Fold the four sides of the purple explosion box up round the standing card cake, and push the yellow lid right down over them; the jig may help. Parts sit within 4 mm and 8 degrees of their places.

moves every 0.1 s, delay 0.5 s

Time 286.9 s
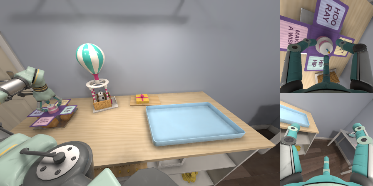C531 R632553214541512590591498459142t500418647i571541647m429541647e601615152 L350596371479597515421474555047t500531646i527484646m473484646e375547293 E543531

L499501499t500495498i494504497m507504497
L499503498t500498500i498501500m502501500
L499504498t500497500i496502499m504502499
L500507498t500496499i494504498m506503498
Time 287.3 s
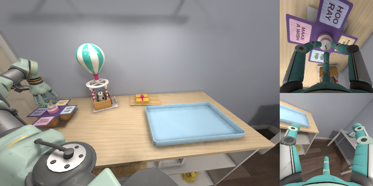C531 R632553214541512590591498459142t500418647i571541647m429541647e601615152 L349591372498600501418498557021t500518646i516490647m484491647e382541307 E543531

L500510499t500499501i500500501m501500501
L500512499t500500501i501500501m500500501
L500512499t500497499i497502499m503502499
L500513499t500493497i491505495m509505495
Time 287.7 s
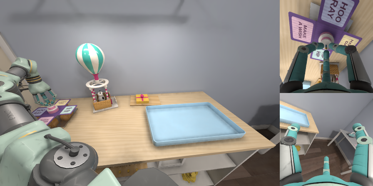C531 R632553214541512590591498459142t500418647i571541647m429541647e601615152 L349593372501600500418501558015t500516646i514492645m487492646e384542311 E543531

L500514500m509505495
L500515500e498512500
L500515500
L500516500t500499500i495502498m505503498
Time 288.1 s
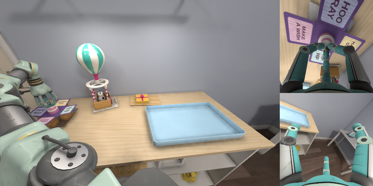C531 R632553214541513590591498459142t500418647i571541647m429541647e601615152 L349597372500600500418500557010t500513645i512493645m489493645e383544311 E543531

L500516500m504502498
L500517500t500500501i496501499
L500517499t500501501m503501499
L500517499i497500499m503500499
